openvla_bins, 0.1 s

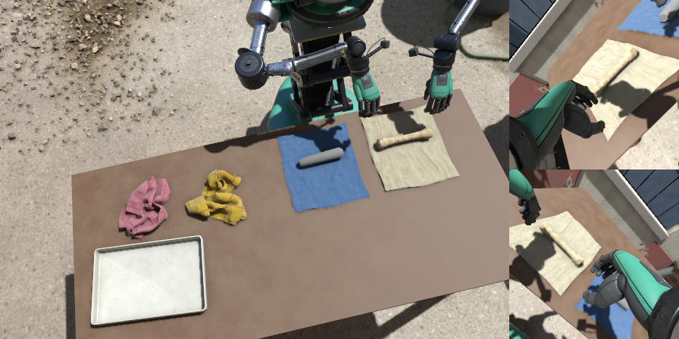R 380 -220 1410, 7 42 90, 41 81 -41, 42, tips 15 18 125, 21 75 126, 4 75 125, -13 76 122, -27 77 109. L 612 -235 1469, 7 41 91, 6 -91 41, 38, tips 15 -20 125, 21 -73 125, 4 -74 125, -13 -74 121, -28 -77 109. Base. Camera 2154, -7 -42 -91

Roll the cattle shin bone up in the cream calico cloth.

134 131 135 128 129 126 89 128 131 127 128 127 128 128 129 128 128 128 128 128 128 128 127 129 130 128 128 128 80 128 122 128 128 131 128 127 130 128 128 128 128 128 128 128 128 128 128
